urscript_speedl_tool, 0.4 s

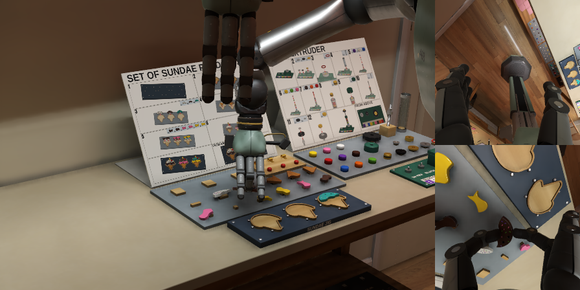R 95 711 1562, 0 97 -25, 4 -25 -97, 18, tips 0 -20 129, 23 96 135, 0 16 130, -23 96 134. L 24 258 935, 0 100 0, 4 0 100, 126, tips 0 76 145, 23 -74 147, 0 -74 147, -23 -74 147. Base. Camera 765, 1 36 93, 100 -4 0

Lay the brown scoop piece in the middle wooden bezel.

speedl(in_tool([0.082, 0.012, 0.001, 0.14, -0.31, 1.66]), a=5) # right
rq_move(224) # right
set_thumb([0.000, 0.000, 0.000]) # right
set_index([0.000, 0.000, 0.000]) # right
set_middle([0.000, 0.000, 0.000]) # right
set_ring([0.000, 0.000, 0.000]) # right
speedl(in_tool([-0.001, 0.000, 0.000, 0.00, 0.00, 0.00]), a=5) # left
rq_move(0) # left
set_thumb([0.000, 0.000, 0.000]) # left
set_index([0.000, 0.000, 0.000]) # left
set_middle([0.000, 0.000, 0.000]) # left
set_ring([0.000, 0.000, 0.000]) # left
set_base([0.000, 0.000, 0.000])
